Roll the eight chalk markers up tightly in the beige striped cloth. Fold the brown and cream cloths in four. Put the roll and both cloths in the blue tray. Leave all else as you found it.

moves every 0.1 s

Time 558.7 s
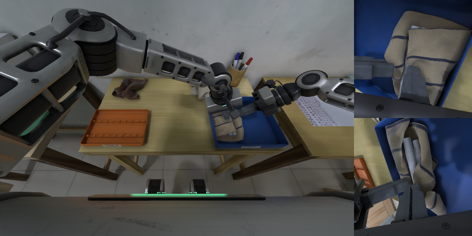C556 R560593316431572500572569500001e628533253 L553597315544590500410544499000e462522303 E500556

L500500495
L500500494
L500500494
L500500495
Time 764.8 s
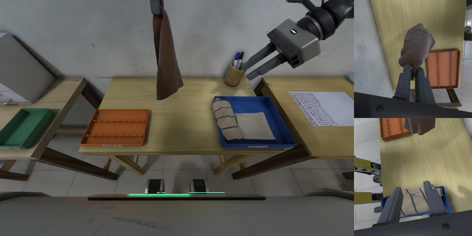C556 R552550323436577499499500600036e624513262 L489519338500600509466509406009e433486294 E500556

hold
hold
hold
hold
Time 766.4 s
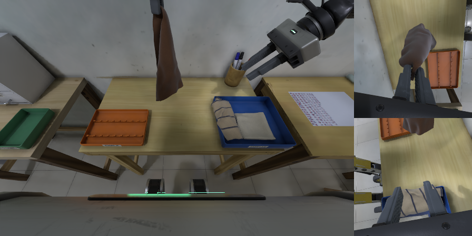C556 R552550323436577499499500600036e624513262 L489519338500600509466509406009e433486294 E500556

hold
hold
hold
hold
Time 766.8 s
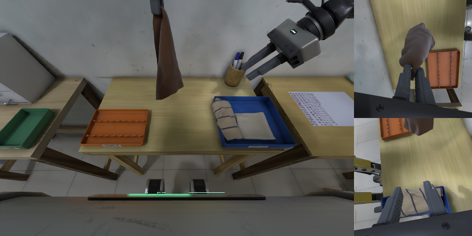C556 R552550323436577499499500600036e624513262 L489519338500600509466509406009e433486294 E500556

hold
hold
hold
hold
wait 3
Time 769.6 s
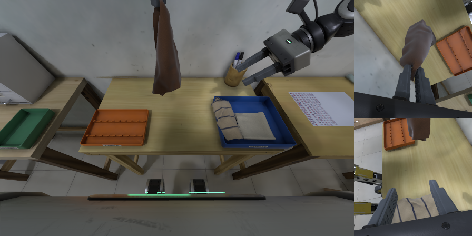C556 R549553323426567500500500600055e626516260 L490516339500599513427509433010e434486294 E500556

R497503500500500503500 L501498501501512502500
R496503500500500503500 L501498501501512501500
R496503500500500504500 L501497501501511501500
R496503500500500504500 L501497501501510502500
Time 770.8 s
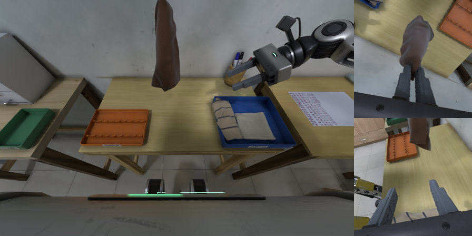C556 R543558324416554499499500600055e625520262 L491513340500599517403504474010e436484293 E500556

R493506501500500504500 L501498500500511502500
R493506501500500504500 L501498500501511501500
R493506501500500504500 L501497501501511501500
R493505501500500504500 L500497501500510501500
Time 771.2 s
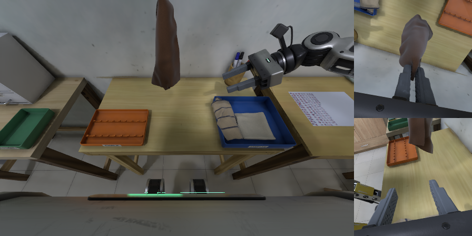C556 R540561324412548499500500600055e625522263 L492511341500598518400502492010e436483293 E500556

R496504501 L501499501500506501500
hold
L500500500
hold
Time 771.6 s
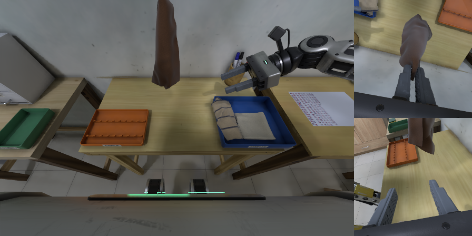C556 R539561324412547499500500600055e624523264 L492511341500598517400501496010e436483293 E500556

hold
hold
hold
R491498506500496503491
R481496512500492505500
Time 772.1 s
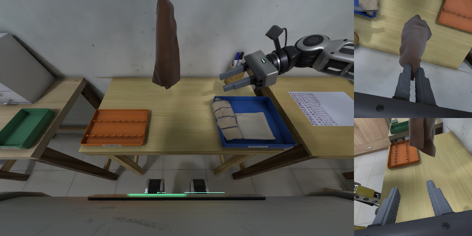C556 R537561326411544496496500600046e623523266 L492511341500598518400501496010e436483293 E500556

R477497514500491506500e483513528
R478497512500491506500e482517526 L500500500
R480498510499491506500e481518524
R479498510499491506500e479517524
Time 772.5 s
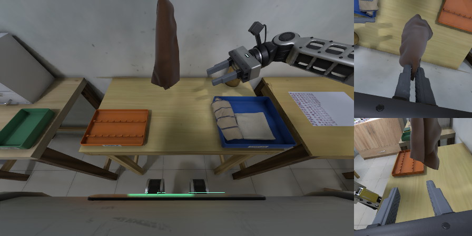C556 R527560331408537483482500598046e615530277 L492511341500598518400501496010e436483293 E500556

R480499508499491505500e479516521
R480500507499491504500e477517520
R480500506499492504500e476514520
R480500506499492504500e475514518
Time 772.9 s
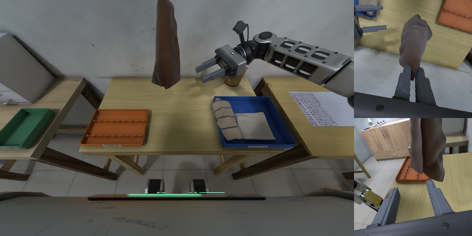C556 R519559334409530470469500595046e605536286 L492511341500598518400501496010e436483293 E500556

R481500505499491503500e473514517
R482501504499491503500e472514516
R482501503499492503500e472514514
R483501502499492503500e473512511
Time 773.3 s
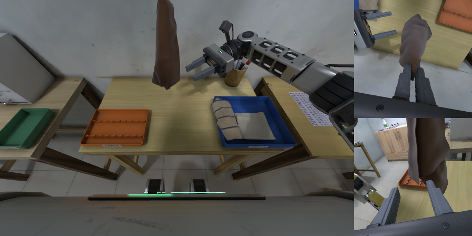C556 R511559335413525458457500590046e593542293 L492511341500598518400501496010e436483293 E500556

R489500501499495502500
hold
hold
hold
hold
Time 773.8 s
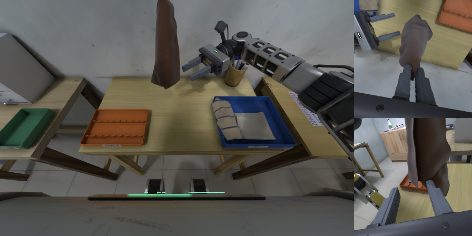C556 R509560335414524456454500589046e589544295 L492511341500598518400501496010e436483293 E500556

hold
hold
R495501498500500500494
R490503495
R488503494e497509498
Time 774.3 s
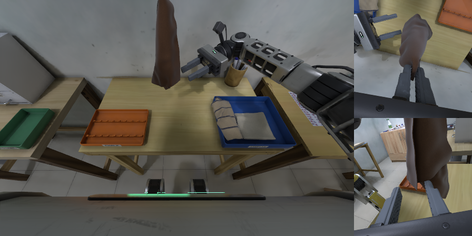C556 R508560335414524456454500589040e588545295 L492511341500598518400501496010e436483293 E500556

R489503494e496510498
R489503495
R489503495
R489503494
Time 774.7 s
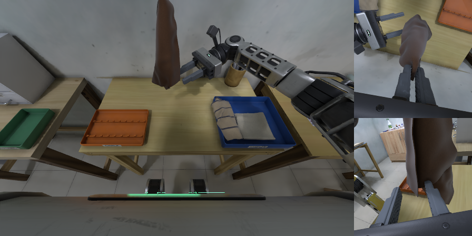C556 R502562332414524456454500589040e587548295 L492511341500598518400501496010e436483293 E500556

R490503494
R493501496
hold
hold
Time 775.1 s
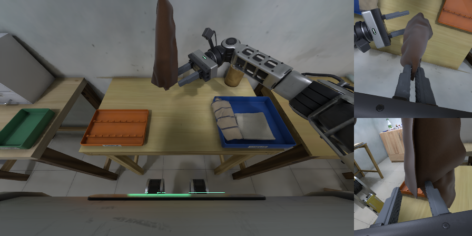C556 R499562330414524456454500589040e587549294 L492511341500598518400501496010e436483293 E500556

hold
hold
hold
hold
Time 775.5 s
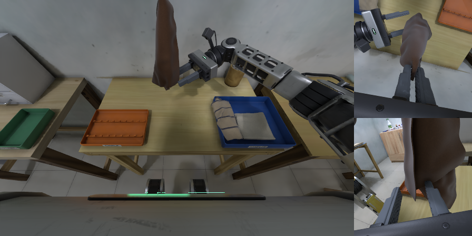C556 R499562330414524456454500589040e586549294 L492511341500598518400501496010e436483293 E500556

hold
R500501500500500500460
hold
R500500500
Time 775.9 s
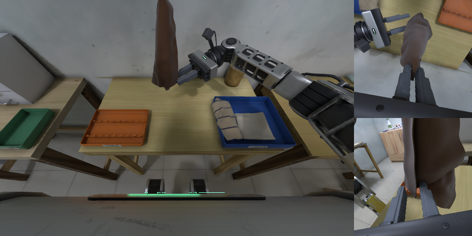C556 R499562330414524456454500589007e586549294 L492511341500598518400501496010e436483293 E500556

hold
hold
hold
hold
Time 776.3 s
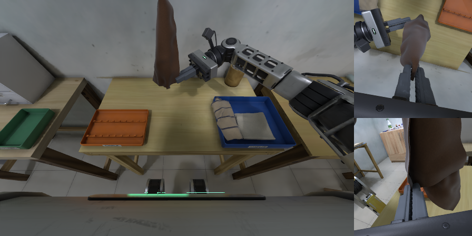C556 R499562330414524456454500589002e586549294 L492511341500598518400501496010e436483293 E500556

hold
hold
hold
hold
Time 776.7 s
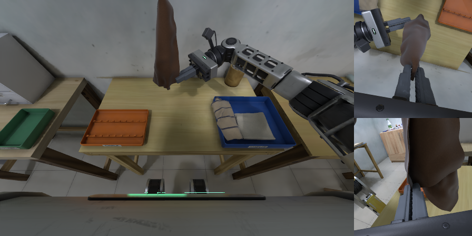C556 R499562330414524456454500589002e586549294 L492511341500598518400501496010e436483293 E500556

hold
hold
hold
hold
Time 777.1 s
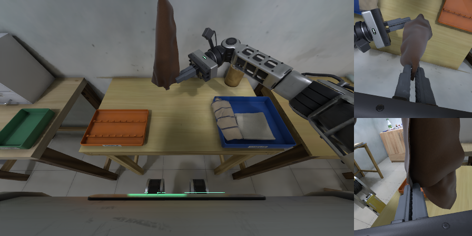C556 R499562330414524456454500589002e586549294 L492511341500598518400501496010e436483293 E500556

hold
hold
hold
hold
